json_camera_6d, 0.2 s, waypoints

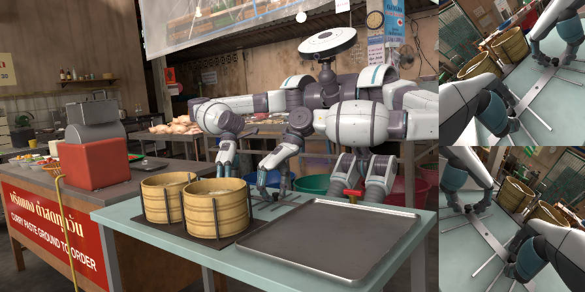R 43 148 1294, 12 98 15, -42 18 -89, 34, tips 21 31 153, 30 85 154, 5 85 154. L 182 156 1153, 11 98 16, 90 -17 41, 34, tips 21 -31 153, 30 -85 154, 6 -86 154. Base. Camera 379, -11 -98 -15
{"right": {"position": [0.043, 0.148, 1.294], "rotation": [0.899, -0.040, -0.437, -0.424, 0.183, -0.887], "gripper": 0.034, "thumb": [0.021, 0.031, 0.153], "index": [0.030, 0.085, 0.154], "middle": [0.005, 0.085, 0.154]}, "left": {"position": [0.182, 0.156, 1.153], "rotation": [-0.426, -0.100, 0.899, 0.898, -0.168, 0.407], "gripper": 0.034, "thumb": [0.021, -0.031, 0.153], "index": [0.030, -0.085, 0.154], "middle": [0.006, -0.086, 0.154]}, "base": [0.000, 0.000, 0.000]}

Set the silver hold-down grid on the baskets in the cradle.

{"right": {"position": [0.043, 0.148, 1.295], "rotation": [0.898, -0.040, -0.437, -0.424, 0.184, -0.887], "gripper": 0.026, "thumb": [0.021, 0.037, 0.153], "index": [0.030, 0.082, 0.154], "middle": [0.006, 0.081, 0.154]}, "left": {"position": [0.182, 0.156, 1.153], "rotation": [-0.426, -0.100, 0.899, 0.898, -0.169, 0.407], "gripper": 0.028, "thumb": [0.021, -0.035, 0.153], "index": [0.030, -0.081, 0.154], "middle": [0.006, -0.081, 0.154]}, "base": [0.000, 0.000, 0.000]}
